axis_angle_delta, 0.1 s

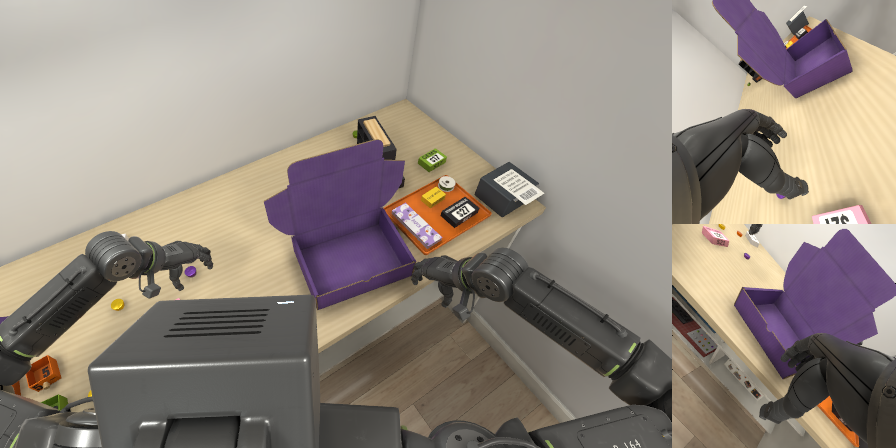R 427 -244 132, 0 0 -100, 71 71 0, 62, tips 13 2 104, 18 76 106, 3 76 105, -11 77 102, -23 78 91. L 444 272 128, 0 0 -100, -79 62 0, 62, tips 12 -2 105, 18 -77 105, 3 -76 105, -10 -77 103, -23 -78 91. Base. Camera 27 -78 865, 61 5 -79, 6 -100 -2

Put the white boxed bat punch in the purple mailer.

right position: 0.0 0.0 0.0; gripper: 6.2; thumb: 0.0 0.0 0.0; index: 0.0 0.0 0.0; middle: 0.0 0.0 0.0; ring: 0.0 0.0 0.0; little: 0.0 -0.1 0.0
left position: 3.3 7.0 -0.7; rotation: 0.01 -0.01 1.00 13.1; gripper: 6.2; thumb: 0.0 0.1 0.0; index: 0.0 0.0 -0.1; middle: 0.0 0.0 0.0; ring: 0.0 0.0 0.0; little: 0.0 0.0 0.0
base: 0.0 0.0 0.0
